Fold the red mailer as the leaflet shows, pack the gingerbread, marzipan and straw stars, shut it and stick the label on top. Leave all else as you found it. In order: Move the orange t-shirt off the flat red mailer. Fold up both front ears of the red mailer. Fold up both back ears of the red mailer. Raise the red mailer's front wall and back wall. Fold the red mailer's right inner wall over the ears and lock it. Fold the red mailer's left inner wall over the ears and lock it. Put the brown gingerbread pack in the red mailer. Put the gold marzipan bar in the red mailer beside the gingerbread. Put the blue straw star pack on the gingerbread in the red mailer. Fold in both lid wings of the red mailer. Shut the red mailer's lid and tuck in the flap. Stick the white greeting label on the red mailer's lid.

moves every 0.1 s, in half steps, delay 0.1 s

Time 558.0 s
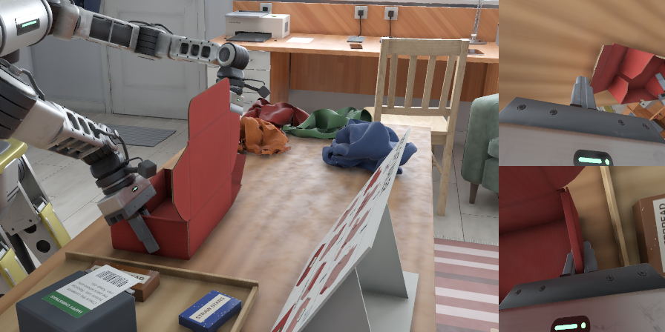C520 R453627490547587487472501404009e413544435 L479610584490594467475465410000e427557646

L524544482500504500500
L514540478
L502520479
L496508481
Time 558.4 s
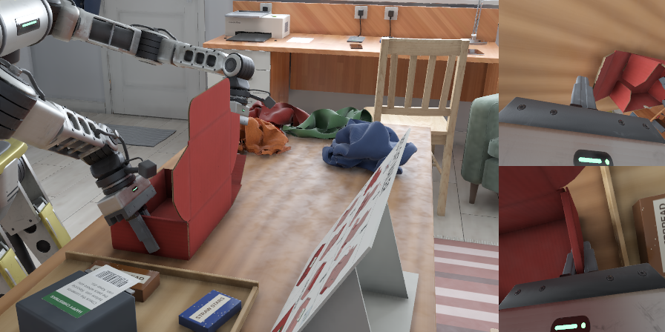C520 R453627490547587487472501404009e413544435 L482617582489594467473465410000e429560641

L494498480
L492476468493500503500
R498514492 L486454455488500504500e507488497
L484448444489500502500e512482493
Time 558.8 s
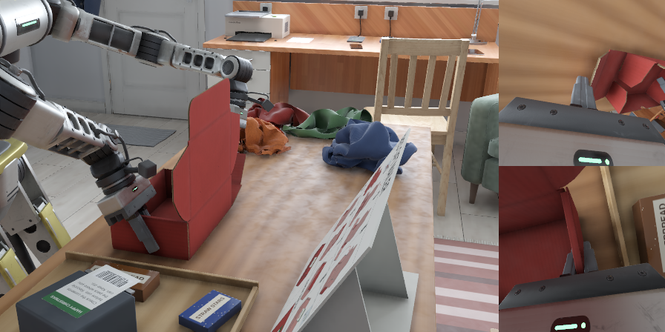C520 R453627490547587487472501404009e413544436 L481616577489593465473463411000e430560640

L483456439e517486482
L483468441
R498514492 L485480447500500500525
L485492450
